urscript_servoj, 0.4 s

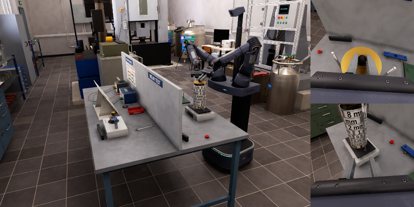R joints 46 41 61 131 45 -14 73, 447 -52 250, 53 63 -57, 77 -64 0, 35. L joints 20 30 43 115 61 -42 100, 579 139 329, 84 -3 -54, -3 -100 0, 20. Torso joints 578. Base. Camera 1858 1542 848, -47 -80 -36, -85 52 -4
servoj([0.8010, 0.7183, 1.0636, 2.2897, 0.7854, -0.2435, 1.2718]) # right
rq_move(173) # right
servoj([0.3452, 0.5203, 0.7562, 2.0110, 1.0595, -0.7296, 1.7386]) # left
rq_move(210) # left
set_torso([0.578])
set_base([0.000, 0.000, 0.0000])

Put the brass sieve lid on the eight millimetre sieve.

servoj([0.3553, 0.5606, 0.7513, 2.0314, 0.9804, -0.7497, 1.8051]) # left
rq_move(163) # left
